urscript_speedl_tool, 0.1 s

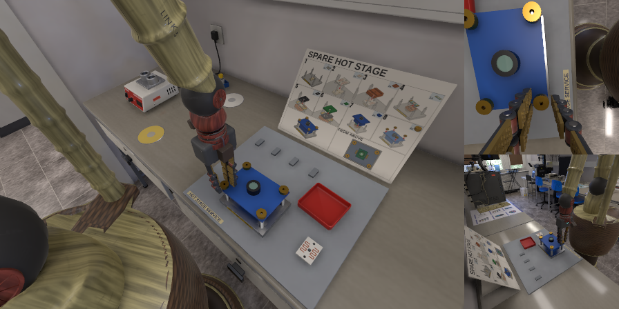R -76 502 368, 1 100 0, -74 0 -68, 31. Base. Camera 615, -8 73 68, 99 10 0

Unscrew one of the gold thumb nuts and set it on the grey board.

speedl(in_tool([0.000, 0.000, 0.000, 0.00, 0.00, -0.10]), a=5)
rq_move(217)
set_base([0.000, 0.000, 0.00])
